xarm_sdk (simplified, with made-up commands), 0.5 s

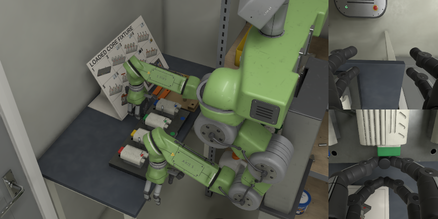R 545 -132 66, -1 0 -100, -1 100 0, 12, tips 18 -12 146, 18 16 146, -18 6 146, -18 -4 146. L 276 197 103, -1 0 -100, 0 100 0, 80, tips 19 48 146, 18 -48 146, -18 -48 146, -18 48 147. Base. Camera -150 957 1355, 33 -63 -70, -89 -45 -2
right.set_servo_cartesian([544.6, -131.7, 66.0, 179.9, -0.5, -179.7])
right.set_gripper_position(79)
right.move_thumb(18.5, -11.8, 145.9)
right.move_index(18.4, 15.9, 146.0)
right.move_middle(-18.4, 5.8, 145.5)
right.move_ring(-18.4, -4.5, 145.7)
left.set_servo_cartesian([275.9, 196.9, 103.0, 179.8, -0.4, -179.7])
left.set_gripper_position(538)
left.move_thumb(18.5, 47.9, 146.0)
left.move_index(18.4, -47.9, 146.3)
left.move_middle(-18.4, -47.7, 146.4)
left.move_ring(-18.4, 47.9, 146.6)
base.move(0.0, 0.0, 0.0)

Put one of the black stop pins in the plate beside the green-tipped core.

right.set_servo_cartesian([544.3, -131.7, 55.5, 179.9, -0.4, -179.7])
right.set_gripper_position(0)
right.move_thumb(18.5, 3.1, 138.5)
right.move_index(18.4, -7.3, 135.6)
right.move_middle(-18.4, -15.3, 134.2)
right.move_ring(-18.4, 16.6, 133.4)
left.set_servo_cartesian([275.6, 196.9, 103.1, 179.8, -0.3, -179.7])
left.set_gripper_position(541)
left.move_thumb(18.5, 48.2, 146.0)
left.move_index(18.4, -48.7, 146.3)
left.move_middle(-18.4, -48.5, 146.3)
left.move_ring(-18.4, 48.2, 146.6)
base.move(0.2, 0.0, 0.0)
